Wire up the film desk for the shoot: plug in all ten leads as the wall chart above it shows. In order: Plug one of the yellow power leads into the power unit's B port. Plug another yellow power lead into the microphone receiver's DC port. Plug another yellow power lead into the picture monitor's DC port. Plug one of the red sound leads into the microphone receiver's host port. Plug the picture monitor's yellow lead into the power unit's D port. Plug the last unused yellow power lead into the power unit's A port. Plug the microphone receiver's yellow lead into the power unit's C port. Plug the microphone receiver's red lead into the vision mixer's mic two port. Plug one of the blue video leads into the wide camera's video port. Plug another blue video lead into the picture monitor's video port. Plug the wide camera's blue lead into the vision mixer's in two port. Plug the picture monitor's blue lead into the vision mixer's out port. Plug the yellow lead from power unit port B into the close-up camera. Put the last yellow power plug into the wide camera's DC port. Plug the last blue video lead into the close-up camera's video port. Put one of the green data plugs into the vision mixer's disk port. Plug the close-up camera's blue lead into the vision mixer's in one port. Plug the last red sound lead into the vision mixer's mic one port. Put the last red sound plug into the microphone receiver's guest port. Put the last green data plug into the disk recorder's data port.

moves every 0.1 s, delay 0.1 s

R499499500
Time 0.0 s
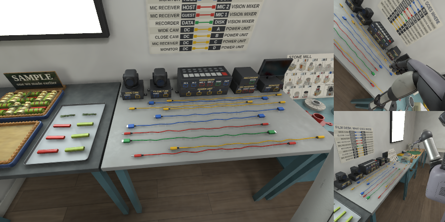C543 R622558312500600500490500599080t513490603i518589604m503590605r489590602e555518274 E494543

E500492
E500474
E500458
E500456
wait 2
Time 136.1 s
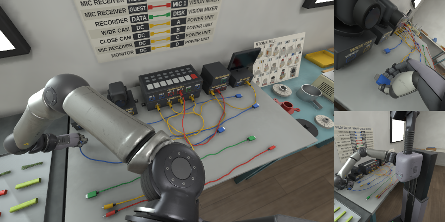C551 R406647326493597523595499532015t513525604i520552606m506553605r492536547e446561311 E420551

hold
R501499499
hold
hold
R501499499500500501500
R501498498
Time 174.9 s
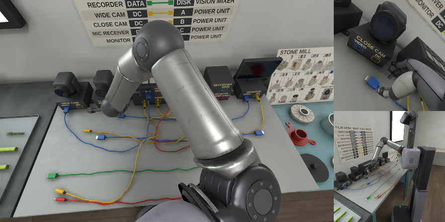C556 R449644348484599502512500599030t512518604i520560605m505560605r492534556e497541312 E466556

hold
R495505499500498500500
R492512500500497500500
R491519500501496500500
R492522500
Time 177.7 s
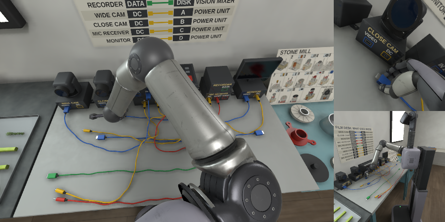C556 R445654348484599501508500600015t512525604i520553605m505553605r492534550e493550313 E466556

R505476495500504500500r500501498
R514460489500510500500
R528451480500517500500
R541451474500524500500
R552457471500529500500r500501499
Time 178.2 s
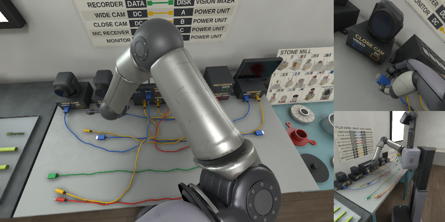C556 R451641344484599503521500598015t512525604i520552605m505553605r492535547e497540311 E466556

R558465474500531500500
R563473480500532499500
R567480488500533499500e529476491
R569487495500533499500e531482495
R571492501500533499500e532488499
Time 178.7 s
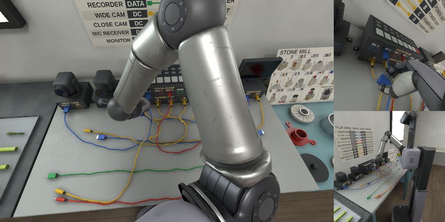C556 R476629336487599510561500579015t512525604i520552605m505553605r492536547e509525306 E466556

R571496507500533499500
R571499511500533499500
R570502513500533499500
R569505513500532499500
R569507513500532499500
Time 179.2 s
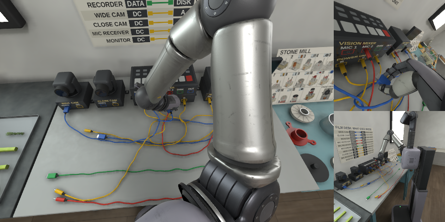C556 R506628340493599515590500543015t512524604i520552605m505553605r492536547e523522307 E466556

R563509513500528499500
R552512512500523499500
R536511510500515500500
R519507506
R507503502500503499500
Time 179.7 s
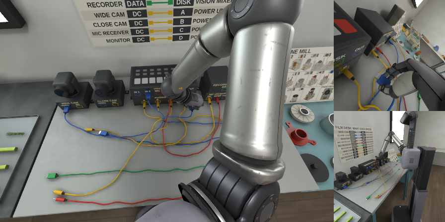C556 R529632345498599516600500509015t513524604i520553605m505552605r492536547e535526310 E466556

hold
hold
hold
hold
hold
hold
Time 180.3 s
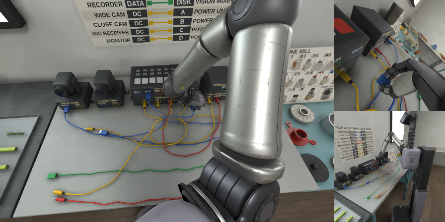C556 R530633346499599516600499508015t513524604i520553605m505552605r492536547e535526311 E466556

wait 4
R500499508500499500500
R501500516500498500500
R501500524
R501501529500498500500
R500500529
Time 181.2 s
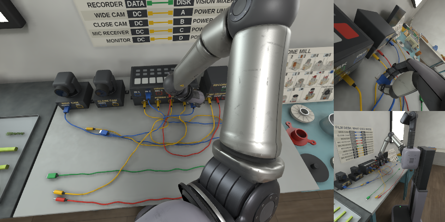C556 R530633350499599516600500509015t513524604i520553605m505552605r492536547e535528312 E466556

R499500528
R499499523501499500500t501522491r500501500
R499499518
R499499512
R499499508
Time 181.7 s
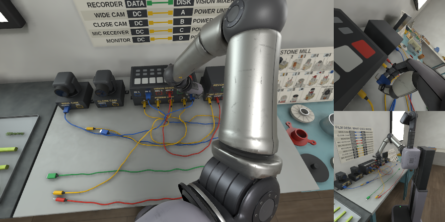C556 R530633361499599516599499511015t513524604i520553605m505552605r492536547e535531315 E466556

R498499506
R498499506
hold
hold
hold
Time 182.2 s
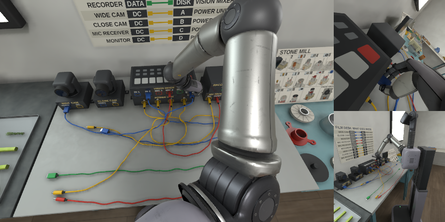C556 R529633364499599516599499511015t511525604i520553605m505553605r492536547e535533316 E466556

hold
hold
hold
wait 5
Rt504522493i498488496
R496500504t505529488i498484494m500486494
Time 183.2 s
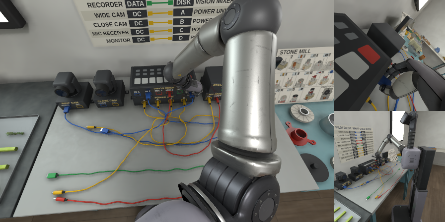C556 R529633364499599516599499511015t511525604i520553605m505553605r492536547e535533317 E466556

R494500507t506531486m500485493
R493500509i498483493
R491500511i497483493
R491501512
R490501514
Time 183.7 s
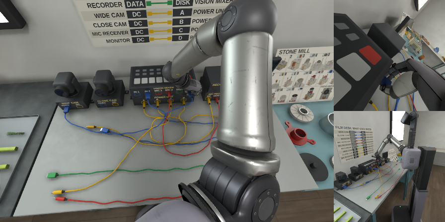C556 R528634366499599515599499510014t510526604i521553605m505553605r492536547e533534318 E466556

R490501514
R491501511
hold
hold
R497500504501499501500t504523491i498487496m499488495
R501498498501500500500t501508498i499495499m500496499
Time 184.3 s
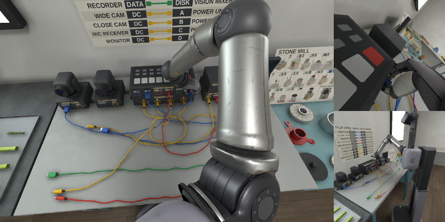C556 R528634368500599515600499510015t511526604i520554605m505554605r492536547e532535320 E466556

R502498496t500499500i500501500m500501500
R502497495t500498500i501502500m501502500
R501488490t500497500i501503500m500503500
R501478483t500497500i500504500m500504500
R501471472t501495500i500505500m500505500r500499504
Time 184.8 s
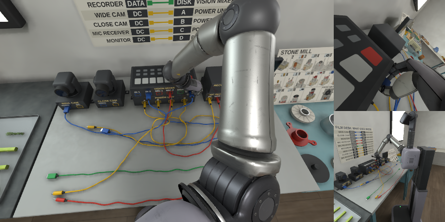C556 R529633364500599516600499509020t511523604i520556606m505556605r492536547e535533315 E466556

R501471464i500503500m500503500r500497505
R501477463t501494501i500505500m500505500r500498506
R501485467499500501500r500499505e507481480
R501492478t501497500e504488488
R500497488r500500502e501494494
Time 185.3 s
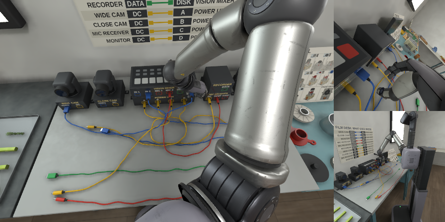C556 R530622352499599516600499510034t512516605i520563606m505563605r492534553e539523307 E466556

Re500498498
Rr500500501
hold
hold
Ri500501500m500499500
Rt500494501i499507501m500492496
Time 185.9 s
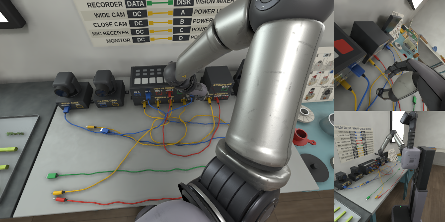C556 R530622349499599515600500510036t513515604i520564606m505564605r492534555e539521305 E466556

Rt500485501i496516500m499481483
Rt500478500i494521499m500475467
Rt500480498i495518497m500482463
Ri496510498m501492478
Rm500500490
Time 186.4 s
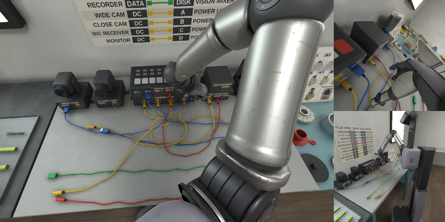C556 R530622349499599515600500510057t513492604i514587605m505537569r492534555e539521305 E466556

Rm500500496
hold
R491501496501496500500t500507501i499490499
R476503491501490500500t500511498i500483490
R458506486501483500500t500512494i500484488
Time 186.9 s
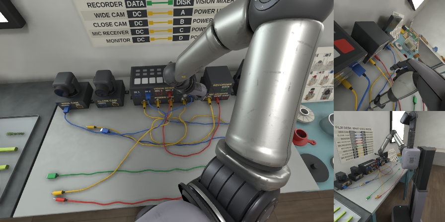C556 R529622349498599516599500512053t513493604i512582604m505536563r492534555e539521305 E466556

R443509483501477500500t500512488i501489489
R433512482501474500500t500511488i501490495
R428513483501473501500t501512492i501490498
R427513484501473501500t501511497i501495500
R426513485500473501500t500505500i500497500
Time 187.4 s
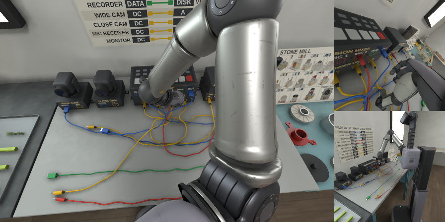C556 R504627342493598516590499544023t513513591i514561591m505536562r492534555e525522307 E466556

R426513486500474501500t500506499i501492498m500500498r500500498
R425513488500475501500t500501499i500499500m501500500r500499500
R425513490501475501500t501501499r500500501
R425512491501475502500t501500500m500500501r500500501
R425512491501475502500t500501500
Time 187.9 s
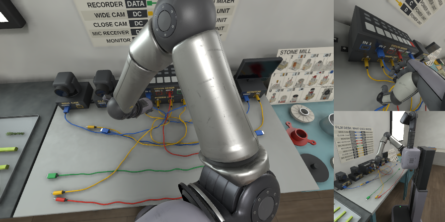C556 R473632338487598513568499574017t514518590i514559591m506536562r492534555e507528307 E466556

R425512492500475502500
R425513493500474501500
R426513493501474501500
R426514493501473502500
R427516493501473502500
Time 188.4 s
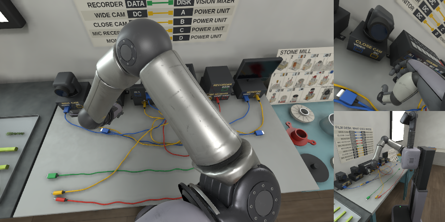C556 R441638335482598507536500593016t514519590i514560591m505536562r492534556e491538306 E466556

R436519494500475502500
R450522496500479502500
R467519497500486501500t500501500i500498500
R483512499501492501500t501506499i501494498m500500498r500500498
Rt500502500i500498500m500501500r500500499
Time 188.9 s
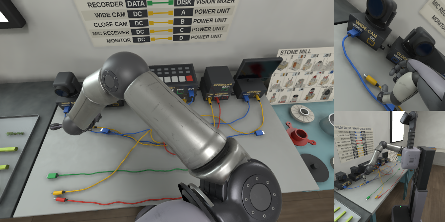C556 R419646332480598501507500600015t514520590i514559591m505536562r492534555e482551304 E466556

Rt501506498i501495498m500500498r500500498
Rt500498501i500502501m500500501r500500501
R501499500
hold
hold
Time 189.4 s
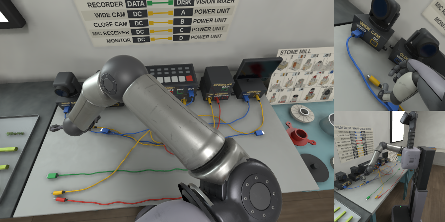C556 R418647333479598501505500600012t514522590i515557591m505536562r492534555e480553304 E466556

hold
hold
hold
R501499500
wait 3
R497506499
R493513500
R492521500
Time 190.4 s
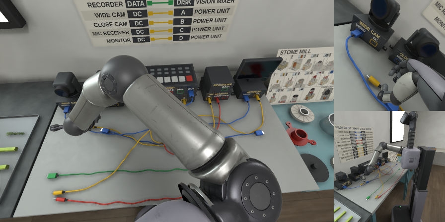C556 R418648333479598501505500600013t514521591i515558591m505537562r492534555e480553304 E466556

R493523500
R496521499e496523503
R498516499500500500500t500504500i500496500e500517504
R500510499t500505500i500495500e501512504
R500504499
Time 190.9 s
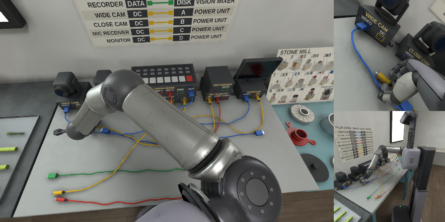C556 R415657333479598501505500600009t514524591i515555591m505536562r492534555e478563305 E466556

R500501498i500495500
Rt500502500i500495500
Ri500495500
Rt500502500i501495500
Rt500503500i500499500
